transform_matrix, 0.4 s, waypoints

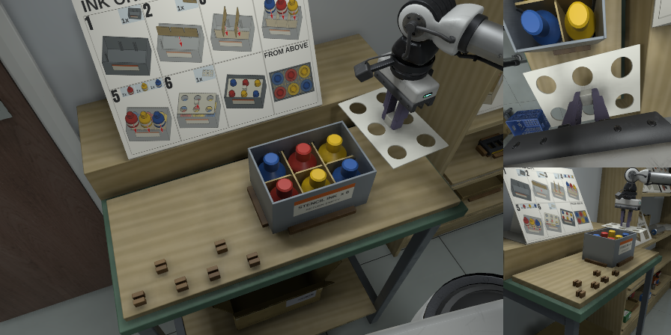R 692 -150 138, 0 0 -100, 98 21 0, 19. Camera 199 205 716, 60 -9 -79, -20 -98 -5
matrix: -0.213 0.977 0.003 0.692 0.977 0.213 -0.005 -0.150 -0.005 0.002 -1.000 0.138; gripper: 0.019

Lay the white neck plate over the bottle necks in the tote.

matrix: -0.503 0.864 0.001 0.682 0.864 0.503 0.003 -0.113 0.002 0.002 -1.000 0.166; gripper: 0.000
